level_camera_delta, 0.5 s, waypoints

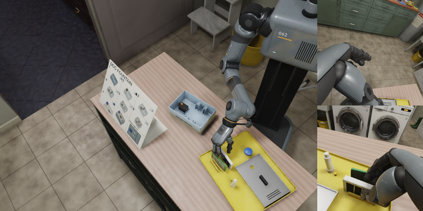R 204 1211 543, 20 90 -38, -88 0 -47, 19, tips 17 29 124, 25 65 125, 6 64 124, -13 40 67. L 637 889 483, -74 57 -37, -61 -32 73, 96, tips 17 13 122, 29 -106 123, 6 -107 125, -18 -107 121. Camera 1285, -7 82 56, 100 9 0

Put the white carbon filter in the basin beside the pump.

R500507499500500500497t500503500i499497500m500498500r500500500 L500500500500500500500
